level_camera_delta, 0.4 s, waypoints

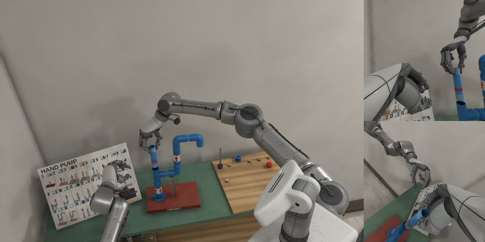R -185 953 1127, 0 100 1, -94 0 -35, 18, tips 16 33 134, 26 68 135, 6 67 134, -11 47 60. L -298 997 1032, 35 65 68, 37 57 -74, 22, tips 15 -32 134, 25 -70 136, 6 -69 135, -11 -44 71. Base. Camera 1300, -3 58 81, 100 6 0

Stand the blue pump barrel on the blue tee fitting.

R503500499500500500486t501521493i498488497m500492496r500499500 L500500500500500500499t500500500i500500499r500500500 B500500500
